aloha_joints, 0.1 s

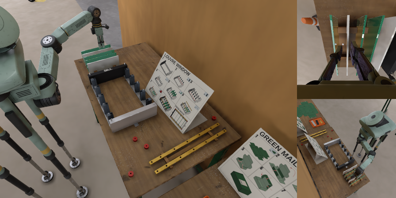R joints -78 107 80 61 79 106 14, 656 444 153, 0 0 -100, 0 -100 0, 24. Torso joints 607. Base. Camera 390 -849 871, 32 61 -72, 88 -47 0
[-1.363, 1.860, 1.403, 1.073, 1.386, 1.855, 0.239, 0.20, 0.607, 0.000, 0.000, 0.000]

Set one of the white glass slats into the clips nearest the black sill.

[-1.384, 1.858, 1.398, 1.102, 1.385, 1.851, 0.231, 0.20, 0.607, 0.000, 0.000, 0.000]
